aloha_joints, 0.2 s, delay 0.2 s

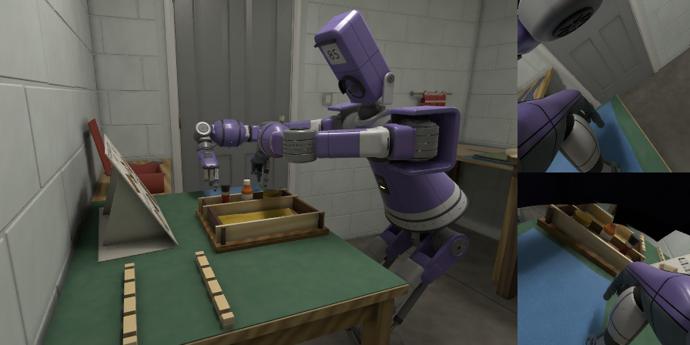R joints 110 42 -69 50 112 -94 -89, 589 -279 55, -1 1 -100, -12 99 1, 38, tips 15 10 124, 15 83 125, 6 44 74, -10 40 66. L joints 119 -13 -92 80 79 -52 13, 386 -302 55, 0 0 -100, -11 99 0, 38, tips 15 -10 125, 15 -83 125, 6 -44 74, -10 -40 66. Torso joints 338. Base. Camera 697 925 395, -23 -94 -23, -97 23 1
[2.078, -0.234, -1.609, 1.395, 1.384, -0.907, 0.223, 0.40, 0.015, -0.010, 0.125, 0.015, -0.083, 0.125, 0.006, -0.044, 0.074, -0.010, -0.040, 0.066, 1.927, 0.735, -1.208, 0.867, 1.962, -1.639, -1.548, 0.40, 0.015, 0.010, 0.124, 0.015, 0.083, 0.125, 0.006, 0.044, 0.074, -0.010, 0.040, 0.066, 0.338, 0.000, 0.000, 0.000]

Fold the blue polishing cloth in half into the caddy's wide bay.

[2.026, -0.239, -1.626, 1.384, 1.335, -0.892, 0.222, 0.40, 0.015, -0.010, 0.125, 0.015, -0.083, 0.125, 0.006, -0.044, 0.074, -0.010, -0.040, 0.065, 1.889, 0.728, -1.208, 0.853, 1.954, -1.606, -1.579, 0.41, 0.015, 0.010, 0.125, 0.015, 0.083, 0.125, 0.006, 0.044, 0.074, -0.010, 0.040, 0.066, 0.337, 0.000, 0.000, 0.000]
